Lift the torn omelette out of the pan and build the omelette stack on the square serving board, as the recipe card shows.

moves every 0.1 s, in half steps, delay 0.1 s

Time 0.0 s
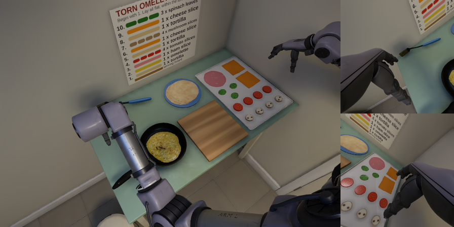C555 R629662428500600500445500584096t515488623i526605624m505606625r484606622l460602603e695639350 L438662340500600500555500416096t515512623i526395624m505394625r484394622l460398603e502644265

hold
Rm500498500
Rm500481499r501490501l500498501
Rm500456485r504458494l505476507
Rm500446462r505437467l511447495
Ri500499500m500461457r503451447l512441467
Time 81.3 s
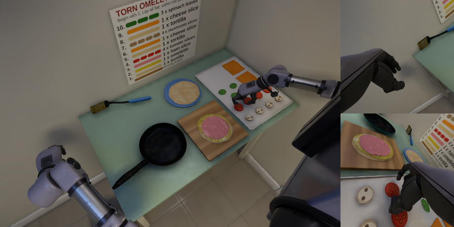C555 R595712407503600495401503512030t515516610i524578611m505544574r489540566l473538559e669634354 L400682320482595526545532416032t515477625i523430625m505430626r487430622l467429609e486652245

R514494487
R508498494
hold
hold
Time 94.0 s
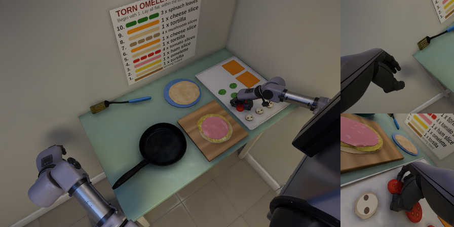C555 R594723408500600494411502545019t516523607i523569608m505544567r489541559l473538554e663645342 L400682321481595526545532416032t515477625i523430625m505430626r487430622l467429609e486652245

Rt500502500i500498501m500501498r500501499
R500506496t500501501i500499502m500500501r500501501l500500501
R500504496m500500503r500500503
R501500497t500501500i500499501m500499504r500499503l500499503
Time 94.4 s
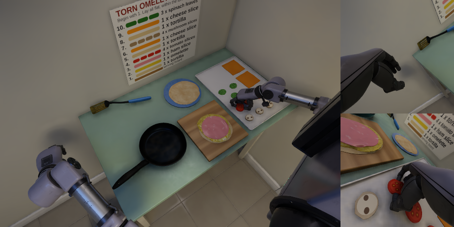C555 R594722408499600495411502545020t515522608i523571609m505544566r488542559l473539554e663645342 L400682321481595526545532416032t515477625i523430625m505430626r487430622l467429609e486652245

R501496497t500501500m500500503r500499503
R501490497m500500503r500499503l500499502
R499482498t500501500i500498500m500500503r500500503l500500502
R500472500l500500502
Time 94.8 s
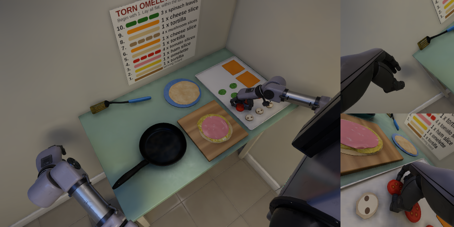C555 R594720408499600494411502545023t515520609i523572610m505544571r489540563l473538557e665643343 L400682320481595526545532416032t515477625i523430625m505430626r487430622l467429609e486652245

R501466502
R501466502m500500501r500500501
R502472499t500498500i500503500m500500502r500499502l500500502
hold
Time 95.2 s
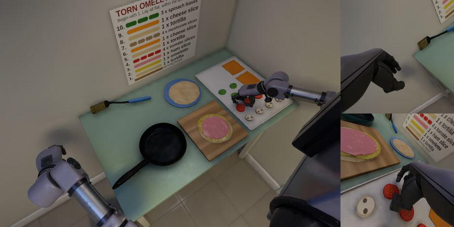C555 R594713408500600494411502545021t515522609i523571610m505543573r489540565l473538559e670638346 L400682320481595526545532416032t515477625i523430625m505430626r487430622l467429609e486652245

R500496500t500498500r500500501
hold
hold
R502498495500508500500
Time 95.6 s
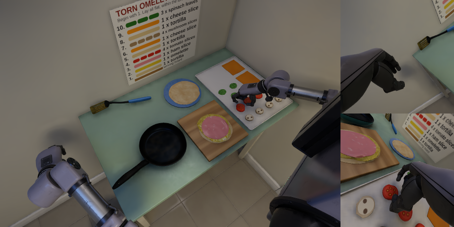C555 R594713408500600494411502545024t515520609i523573610m505543574r489540566l473538560e670637346 L400682320481595526545532416032t515477625i523430625m505430626r487430622l467429609e486652245

R505496487500516500500t500496500i500503500 L500500500
R508494477500524500500t500494502i500505502
R506492473500528500500
R508492473500530500500
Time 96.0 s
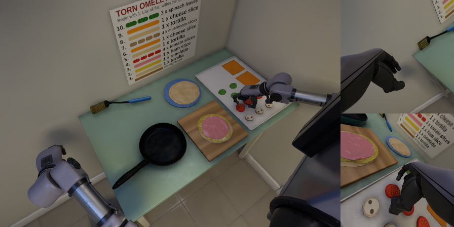C555 R595712405499600494418502557030t515515610i524577611m505543574r489540566l473538560e672637343 L400682320482595526545532416032t515477625i523430625m505430626r487430622l467429609e486652245

R509492475500530500500i500501500
R507494480500524500500
R503496486500514500500
R501498493500508500500
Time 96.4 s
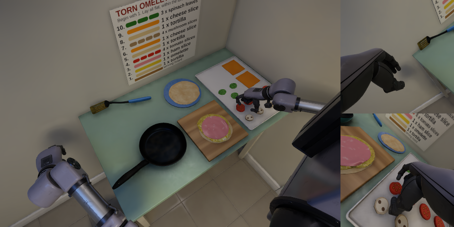C555 R596710399498600495430502572032t515514611i524579612m505543574r489540566l473538560e674638334 L400682320481595526545532416032t515477625i523430625m505430626r487430622l467429609e486652245

hold
hold
hold
R497500499500510500500
R496500500500520500500
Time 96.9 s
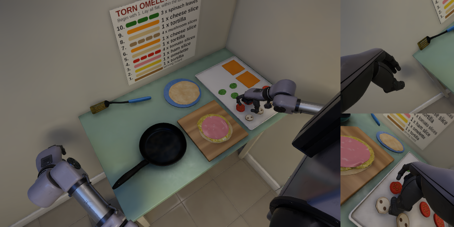C555 R597710399498600495432502573032t515514611i524579612m505543574r489540566l473538560e674638333 L400682320481595526545532416032t515477625i523430625m505430626r487430622l467429609e486652245

R491500499500530500500
R491500499500536500500
R491500499500538500500
R491502499500538500500
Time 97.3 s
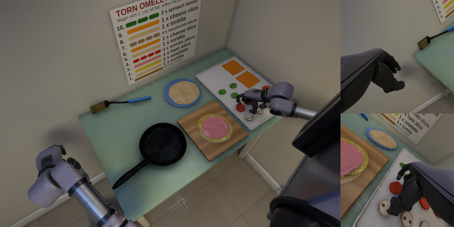C555 R595710399496600495448502585032t515514611i524579612m505543574r489540566l473538560e669644327 L400682320481595526545532416032t515477625i523430625m505430626r487430622l467429609e486652245

R489502500502538499500
R488500498501538497500
R488500498499538498500
R489500500500538500500
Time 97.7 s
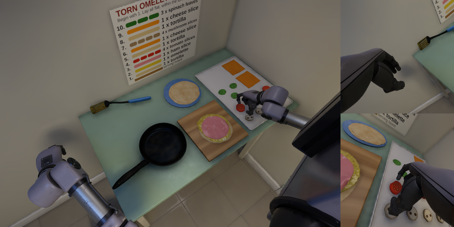C555 R593710399495600496474502596032t515514611i524579612m505543574r489540566l473538560e659653318 L400682320481595526545532416032t515477625i523430625m505430626r487430622l467429609e486652245

R491502499500538500500
R491502499499538498500
R493500499499530498500
R494498501502520499500
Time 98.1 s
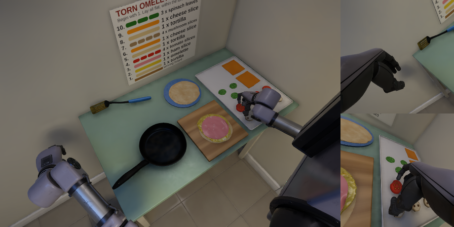C555 R591710399495600497502503600032t515514611i524579612m505543574r489540566l473538560e647659313 L400682320481595526545532416032t515477625i523430625m505430626r487430622l467429609e486652245

R498500501502510499500
R499502498500504500500
hold
hold
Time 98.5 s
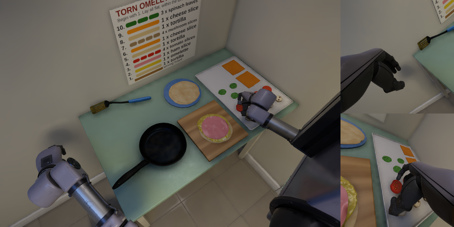C555 R590710399494600498512502599032t515514611i524579612m505543574r489540566l473538560e643661312 L400682320481595526545532416032t515477625i523430625m505430626r487430622l467429609e486652245

R511514515
R523530527
R527538532
R523540529
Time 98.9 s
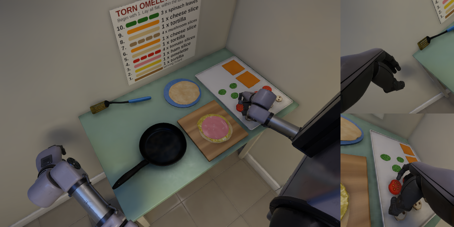C555 R593714403495600498511502599032t515514611i524579612m505543574r489540566l473538560e645660315 L400682320481595526545532416032t515477625i523430625m505430626r487430622l467429609e486652245

R513536521
R505528511
R501520502
R500516500
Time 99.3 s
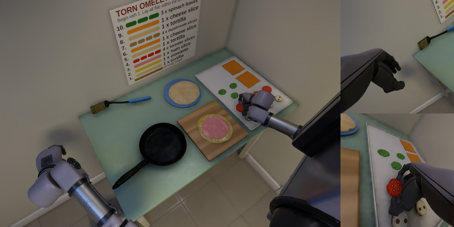C555 R596721406494600498511502599032t515514611i524579611m505543574r489540566l473538560e646660319 L400682320481595526545532416032t515477625i523430625m505430626r487430622l467429609e486652245

hold
R501508497
hold
Ri500502501
Rt501502498i500499499
R501512497t501505498i500496499
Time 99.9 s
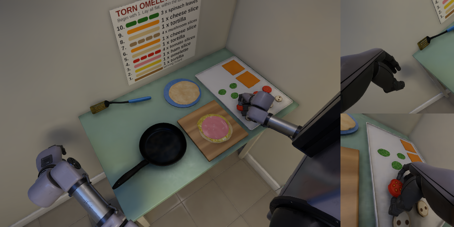C555 R596722407494600499511502599032t515514610i524578610m505543574r489540566l473538560e646660319 L400682320481595526545532416032t515477625i523430625m505430626r487430622l467429609e486652245

R501514497t500501500i500499500
R502512495497502499500t500508499i499492499m500500499r500500499l500500499
Rt501517496i499484495m500500497r500500497l500500497
Rt501519495i499482494
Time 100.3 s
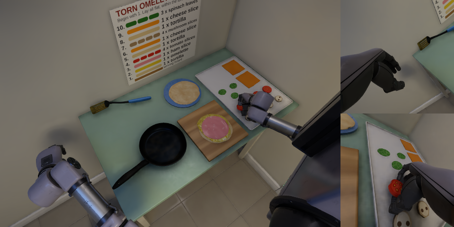C555 R596723407494600499512502599018t516523607i523568607m505544573r489540565l473538558e645660319 L400682320481595526545532416032t515477625i523430625m505430626r487430622l467429609e486652245

Rt500512498i499490498m500500497r500500497l500500498
Rt500503501i500498502m500500497r500500497l500500498
R499504498t499496503i500504504m500500497l500500498
Rt499493503i500507504m500500497r500500497l500500498
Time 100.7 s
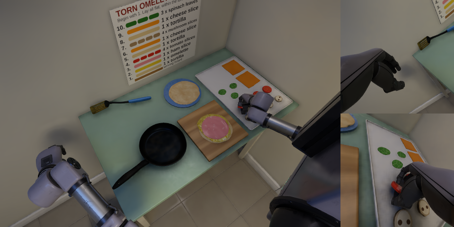C555 R596723407495600498512502599004t516533605i522560606m505544569r489540561l473538556e645660319 L400682320481595526545532416032t515477625i523430625m505430626r487430622l467429609e486652245

Rt499495503i500505504r500501499l500501498
Ri500503503m500500502r500501502l500500501
R500506496m500500504r500500504l500500503
R500504496
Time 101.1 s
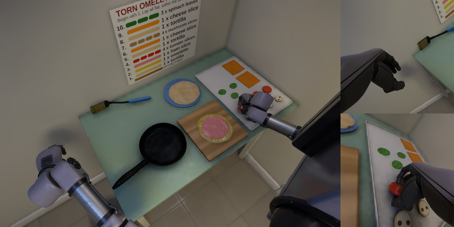C555 R596723407495600499512502599008t516530607i522562608m505544569r489541562l473538556e645660319 L400682320481595526545532416032t515477625i523430625m505430626r487430622l467429609e486652245

R500500496t500499501i500502502m500500503r500499502l500500502
R501496497
R501492497i500500501r500500501
R500484500m500500501r500500501l500500501
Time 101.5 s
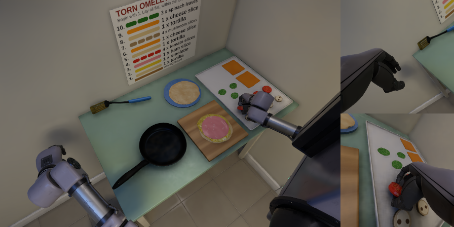C555 R596722406495600498512503599010t516529608i522564609m505544572r489540564l473538558e645660319 L400682320481595526545532416032t515477625i523430625m505430626r487430622l467429609e486652245

R500478500
R500470500t500498500i500503500m500500502r500500502l500499502
R500464500t500495500i501506500
R500476500t500492500i501509500
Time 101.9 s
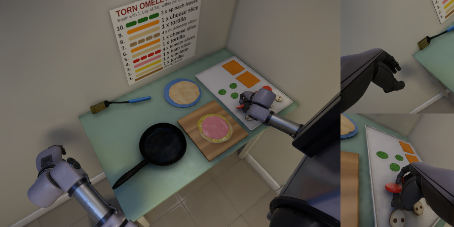C555 R596717406495600498512502599011t515528608i523565609m505543574r489540566l473537559e647659319 L400682320481595526545532416032t515477625i523430625m505430626r487430622l467429609e486652245

R500492500t500493501i501507500
hold
R500500500t500498500i500502500
Rt500500499i500500501
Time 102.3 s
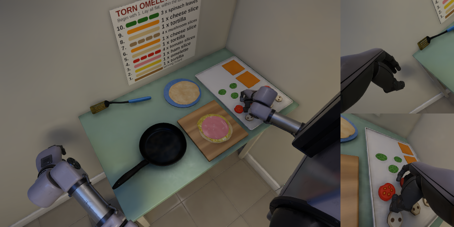C555 R596715406495600498512503599023t515520609i523573609m505543574r489540566l473537560e648658320 L400682320481595526545532416032t515477625i523430625m505430626r487430622l467429609e486652245

R506498504500496500500t500497500i500503500
R517492508502490499500t500494502i500506502
R528486514502484499500
R535484516503480501500
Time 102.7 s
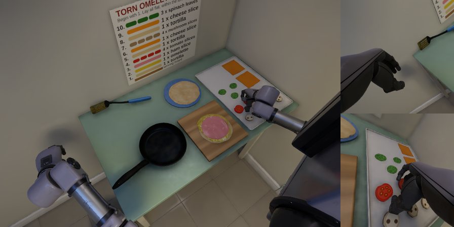C555 R598713407495600499507502600030t515516609i524578611m505543574r489540566l473537560e651657321 L400682320481595526545532416032t515477625i523430625m505430626r487430622l467429609e486652245

R530484515503482501500
R524488511500486500500
R514492507500492500500
hold
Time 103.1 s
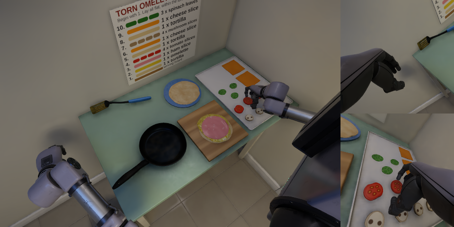C555 R604711410495600499495501600032t515514610i524579612m505543574r489540566l473537560e664649328 L400682320482595526545532416032t515477625i523430625m505430626r487430622l467429609e486652245

hold
hold
hold
R508514514
R514530529501498502500
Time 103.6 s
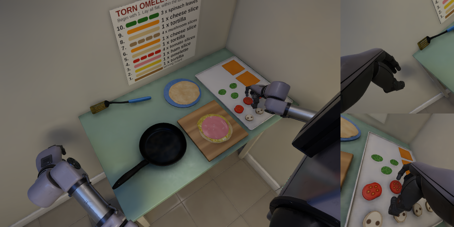C555 R604710410495600499495501600032t515514610i524579612m505544574r489540566l473537560e665647328 L400682320481595526545532416032t515477625i523430625m505430626r487430622l467429609e486652245

R516540539
R515542535
R509536522
R504528509
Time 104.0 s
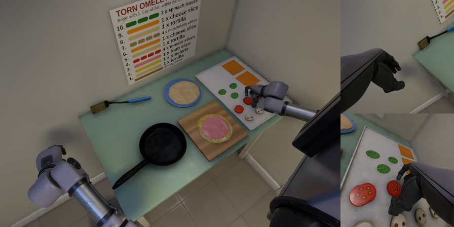C555 R608719418494600499494501600032t515514610i524579612m505544574r489540566l473537560e662649332 L400682320481595526545532416032t515477625i523430625m505430626r487430622l467429609e486652245

R501520502
R500516500
hold
hold
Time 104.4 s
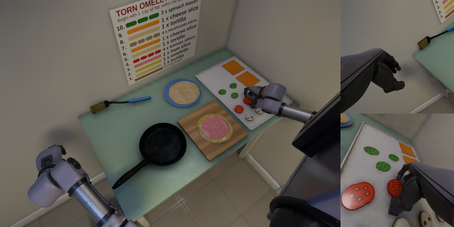C555 R608722419494600500494500600032t515514610i524578611m505544574r489540566l473537560e660650332 L400682320481595526545532416032t515477625i523430625m505430626r487430622l467429609e486652245

Rt500502499i500499499
Rt500504499i500497499m500500499r500500499l500500499
Rt500508499i499493498m500500497r500500497l500500498
R501508497t500509499i499491498l500500497
Rt501507499i500493498m500500497r500500497
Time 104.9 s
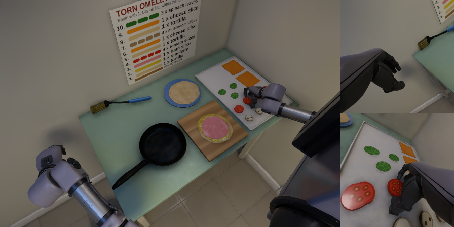C555 R608722419494600500494500600029t515516608i524577609m505544573r489540565l473537559e660651332 L400682320481595526545532416032t515477625i523430625m505430626r487430622l467429609e486652245

Ri500495499m500500497r500500497l500500497
Rt501504500i500497500m500500497r500500497
Rt500503500i500498500m500500497r500500497l500500498
Rr500501498l500501499
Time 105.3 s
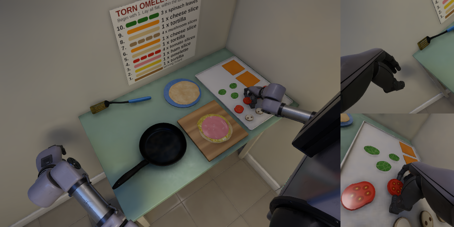C555 R608722419494600499494500600026t515518608i523574609m505544569r489540561l473537555e660651332 L400682320481595526545532416032t515477625i523430625m505430626r487430622l467429609e486652245

Rt500502500r500501500
Ri500499501m500500501r500500502l500501501
Rm500500503r500500503l500500502
Rt500502501m500500503r500500503l500500502
R501504497m500500503r500500502l500500502
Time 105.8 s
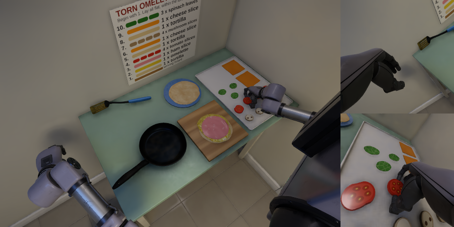C555 R608722419494600500494500600027t515517608i523575609m505544570r489541563l473538556e660651331 L400682320481595526545532416032t515477625i523430625m505430626r487430622l467429609e486652245

R501502497r500500502
R501500497t500502500i500499500m500500502l500500501
R501496497
R501492497l500500501
R500484500r500499501
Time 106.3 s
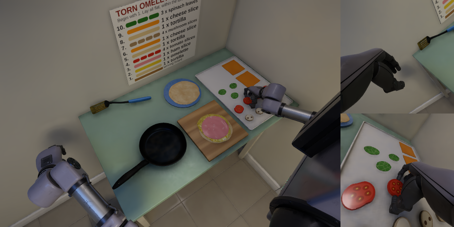C555 R608722419494600499494500600027t515517608i524576610m505543572r489541564l473538557e660650332 L400682320481595526545532416032t515477625i523430625m505430626r487430622l467429609e486652245

R500478500
R500474500
R500470500m500500501
R501470502
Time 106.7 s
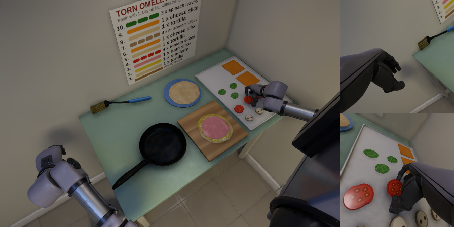C555 R608717418494600499494500600027t515518608i523575610m505544573r489540565l473538558e664647333 L400682320481595526545532416032t515477625i523430625m505430626r487430622l467429609e486652245

R501472502
R500484500
hold
hold
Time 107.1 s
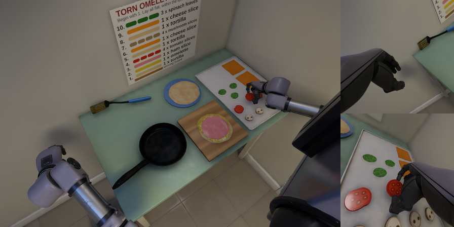C555 R608712419494600499494500600026t515518608i523575610m505544573r489540565l473538558e666645335 L400682320481595526545532416032t515477625i523430625m505430626r487430622l467429609e486652245

R485496489500492500500
R467492479500482500500
R450488469501472497500
R441486464501468497500
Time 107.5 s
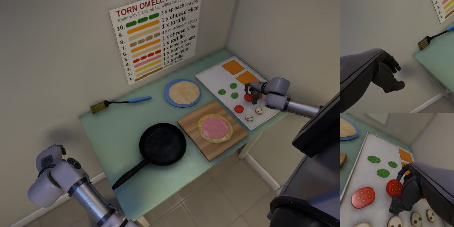C555 R605711416495600499488500599026t515518608i523575610m505544573r489540565l473538558e666646334 L400682320481595526545532416032t515477625i523430625m505430626r487430622l467429609e486652245

R433486461500464500500
R435488460500464500500
R435490460502464499500
R434494458502464499500
